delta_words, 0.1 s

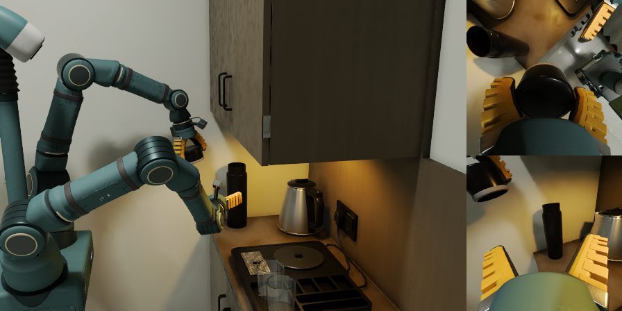R -45 541 1541, 13 -7 99, 99 -3 -13, 87. L -145 430 1654, 25 97 3, -65 19 -74, 75. Camera 733, 0 25 97, 100 0 0

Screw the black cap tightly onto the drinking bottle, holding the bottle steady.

R right 11 down 30 away 42 tipnear 1 cw 5 tipleft 1 L right 0 close 10
